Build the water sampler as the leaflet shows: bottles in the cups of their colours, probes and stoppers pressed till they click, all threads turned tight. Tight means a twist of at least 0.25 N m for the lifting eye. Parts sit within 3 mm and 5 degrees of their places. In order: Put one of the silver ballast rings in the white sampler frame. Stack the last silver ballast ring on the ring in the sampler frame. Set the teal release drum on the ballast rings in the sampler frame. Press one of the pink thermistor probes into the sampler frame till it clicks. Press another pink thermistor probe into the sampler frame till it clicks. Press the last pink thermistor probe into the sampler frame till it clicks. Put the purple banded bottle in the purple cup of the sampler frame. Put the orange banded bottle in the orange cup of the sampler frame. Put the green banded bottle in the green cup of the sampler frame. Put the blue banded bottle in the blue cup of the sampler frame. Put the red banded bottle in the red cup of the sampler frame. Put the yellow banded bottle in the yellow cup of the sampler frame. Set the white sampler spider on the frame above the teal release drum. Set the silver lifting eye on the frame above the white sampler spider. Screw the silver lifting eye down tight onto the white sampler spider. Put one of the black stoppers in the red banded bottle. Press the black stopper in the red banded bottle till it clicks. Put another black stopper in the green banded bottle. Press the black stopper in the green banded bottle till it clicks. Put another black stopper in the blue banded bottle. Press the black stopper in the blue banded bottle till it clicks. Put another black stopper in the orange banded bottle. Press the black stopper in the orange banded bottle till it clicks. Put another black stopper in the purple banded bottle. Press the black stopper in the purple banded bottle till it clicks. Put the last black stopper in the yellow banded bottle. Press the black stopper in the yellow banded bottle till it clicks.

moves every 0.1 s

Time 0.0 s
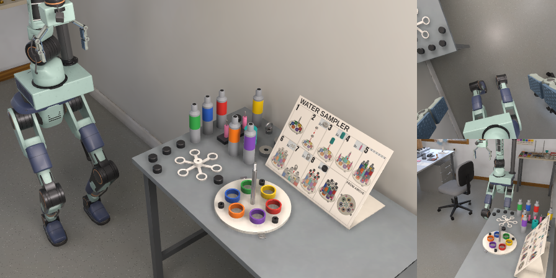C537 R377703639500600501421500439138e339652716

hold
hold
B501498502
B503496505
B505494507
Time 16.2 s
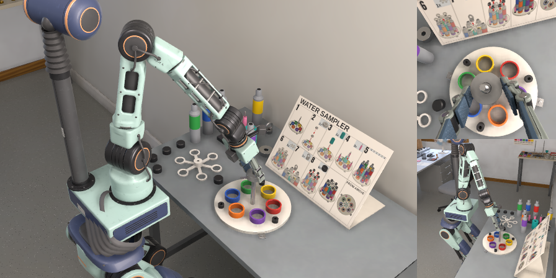C537 R535778576532592525562500422054e451652561

R499537501
R499537501
R499536501
R499535501e536518523
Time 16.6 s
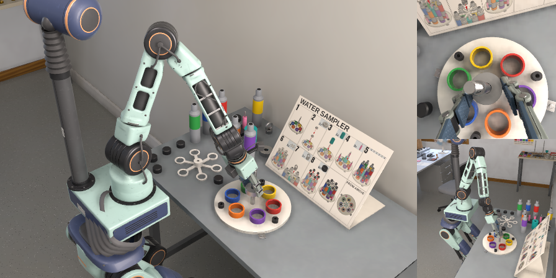C537 R535797575531592524562499422054e466657574

R499531501e533519521
R499526501
R499520501
R499515501
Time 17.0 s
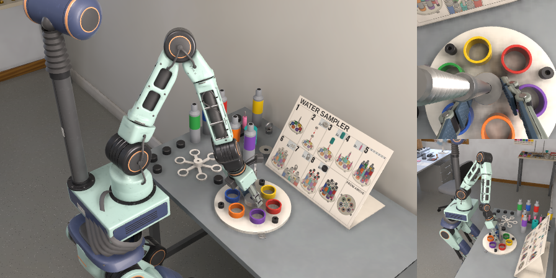C537 R535807575532592524562499422054e478664582

R499508501
hold
hold
R499500501500500500510
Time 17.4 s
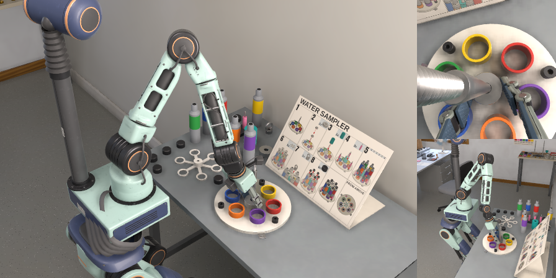C537 R535809575531592524562499422054e480666583

R499500501500500500509
hold
hold
R500497500
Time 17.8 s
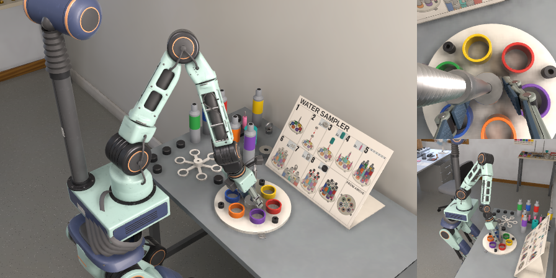C537 R535809575531592524562499422063e480666583

R500488500
R499477500
R499465500
R500456500500499501517
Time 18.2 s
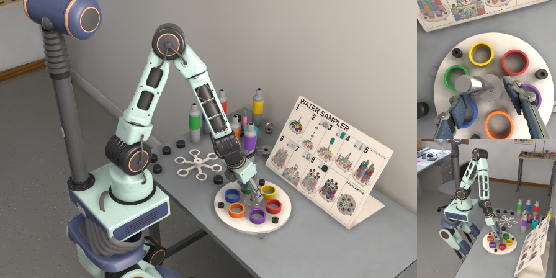C537 R535797576531592524562499422063e471659577

R501449499
R500449500500501500500
R500456502499504500500
R500466504499507501500
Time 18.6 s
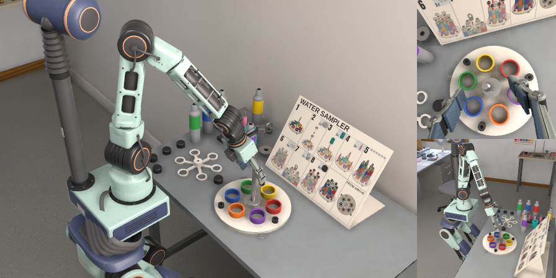C537 R535777577532592523560499420080e451651561

R501470506500509501500
R502470511500511500500
R503469519500514499500
R504471526500516499500
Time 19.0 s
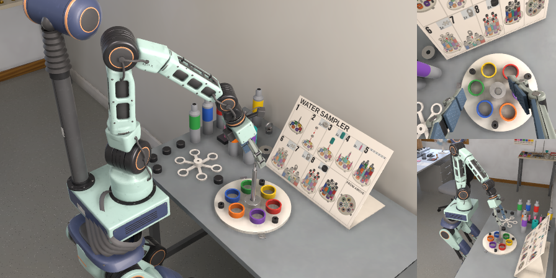C537 R536764583536592517545499411080e442650547

R504476533500517499500
R505482538500518499500
R505488541501519499500
R504493540501519499500
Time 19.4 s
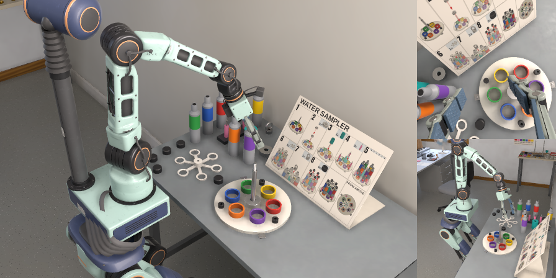C537 R537757598540591508523498403080e442650553

R503496539501519499500
R503498539501519499500
R504499539501519499500
R504501538500518499500
